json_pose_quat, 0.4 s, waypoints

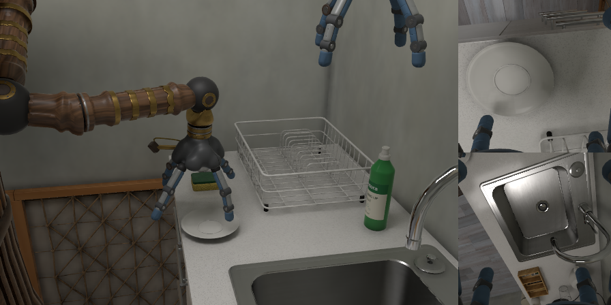R 773 -247 497, 3 3 -100, 46 -89 -1, 195, tips 0 -110 179, 109 0 179, 0 109 179, -109 0 179. L 474 0 74, -6 8 -100, -64 76 10, 195, tips 0 110 179, 140 0 163, 0 -110 179, -140 0 163. Camera 365 -1082 670, 16 90 -40, 98 -18 0
{"right": {"position": [0.773, -0.247, 0.497], "rotation": [0.009, -0.971, -0.239, -0.017], "gripper": 0.195, "thumb": [0.000, -0.110, 0.179], "index": [0.109, 0.000, 0.179], "middle": [0.000, 0.109, 0.179], "ring": [-0.109, 0.000, 0.179]}, "left": {"position": [0.474, 0.000, 0.074], "rotation": [0.014, 0.344, -0.938, -0.046], "gripper": 0.195, "thumb": [0.000, 0.110, 0.179], "index": [0.140, 0.000, 0.163], "middle": [0.000, -0.110, 0.179], "ring": [-0.140, 0.000, 0.163]}}

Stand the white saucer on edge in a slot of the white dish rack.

{"right": {"rotation": [0.008, -0.971, -0.239, -0.018]}, "left": {"position": [0.473, -0.001, 0.068], "index": [0.146, 0.000, 0.157], "ring": [-0.146, 0.000, 0.157]}}
